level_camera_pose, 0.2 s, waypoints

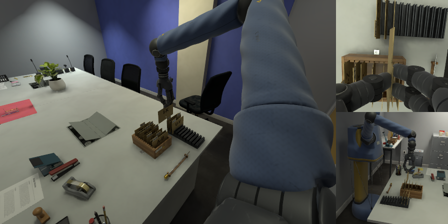R -15 422 803, 7 100 0, 76 -5 -65, 0, tips 0 -10 175, 15 8 177, -15 8 177. Base. Head -44 31. Camera 1489, 0 52 86, 100 0 0
R496605451507600500576495435000t500500500i500500500m500500500 B500500500 E500500

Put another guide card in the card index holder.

R485606443507600499576495435001t500526486i500480490m500478489
